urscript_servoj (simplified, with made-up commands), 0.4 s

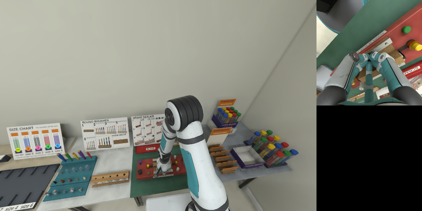R joints -17 34 138 2 9 18, 375 99 90, 0 0 -100, 100 -4 0, 10, tips 0 -13 147, 12 -3 147, 7 11 147, -8 11 147, -11 -4 146. Torso joints 755. Base. Camera 27 177 956, 80 -9 -59, -11 -99 0
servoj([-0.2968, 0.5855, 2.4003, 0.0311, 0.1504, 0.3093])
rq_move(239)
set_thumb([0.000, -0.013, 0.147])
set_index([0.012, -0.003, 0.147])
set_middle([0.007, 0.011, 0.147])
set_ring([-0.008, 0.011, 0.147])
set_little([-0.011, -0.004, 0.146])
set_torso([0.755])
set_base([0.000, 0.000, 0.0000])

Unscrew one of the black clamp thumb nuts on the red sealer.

servoj([-0.2998, 0.6032, 2.3984, 0.0034, 0.1377, -0.5138])
rq_move(255)
set_thumb([0.000, -0.012, 0.147])
set_index([0.010, -0.006, 0.148])
set_middle([0.007, 0.009, 0.147])
set_ring([-0.004, 0.006, 0.144])
set_little([-0.011, -0.005, 0.147])
set_base([0.000, 0.000, 0.0001])
